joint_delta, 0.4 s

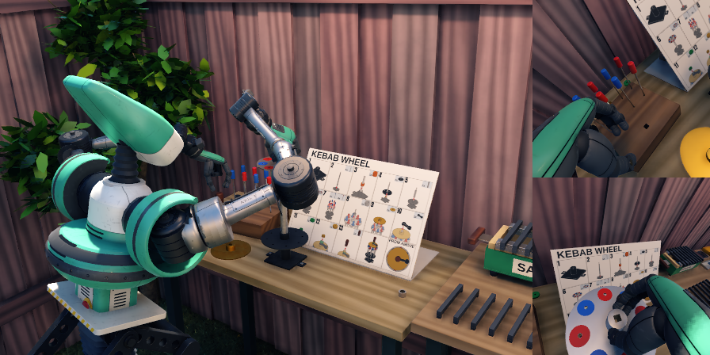R joints 123 34 -78 105 -110 100 -72, 553 -64 342, 21 28 -94, 81 -59 1, 23, tips 15 27 124, 24 65 126, 6 65 125, -10 43 56, -22 42 51. L joints 124 74 -105 115 83 -57 41, 543 242 174, -3 -17 -98, -99 13 0, 34, tips 15 -22 125, 24 -71 125, 6 -71 125, -10 -40 66, -22 -39 60. Torso joints 168. Base. Camera -529 -1230 888, 61 70 -36, 74 -67 -5

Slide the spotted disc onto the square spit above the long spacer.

R469528487547470464507485t503523492i498485495m500491497r500500500l501500500 L500501500500500500500501t500500500i500500500m500500500r500500500l500500500 B500500500
